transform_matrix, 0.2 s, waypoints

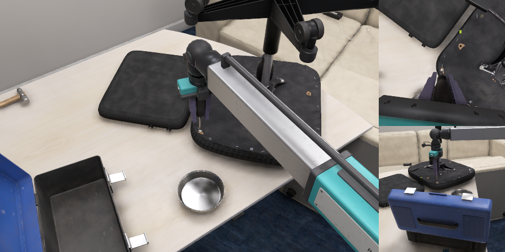R 930 -39 149, 0 0 -100, -30 -95 0, 32. Camera 239 413 1070, 56 -33 -76, -54 -84 -3
matrix: 0.952 -0.305 0.005 0.930 -0.305 -0.953 0.002 -0.039 0.004 -0.003 -1.000 0.149; gripper: 0.032

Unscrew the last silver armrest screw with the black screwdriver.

matrix: 0.921 -0.390 0.004 0.930 -0.390 -0.921 0.001 -0.039 0.004 -0.003 -1.000 0.150; gripper: 0.000
